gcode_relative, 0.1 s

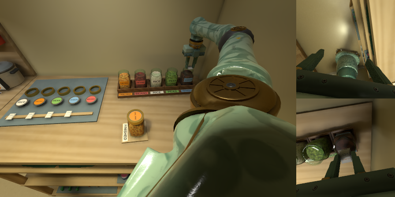R 225 -790 173, -1 0 -100, -81 -58 0, 30. L 570 149 186, -3 0 -100, 0 -100 0, 110. Base. Head -59 45. Camera 87 -70 581, 36 -61 -70, -86 -51 0

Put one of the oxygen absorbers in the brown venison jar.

T1 G91 G1 X0.0 Y0.0 Z0.0 A0.0 B0.0 C0.0 S27.6
M100 (base) 2.0 -3.9 0.1
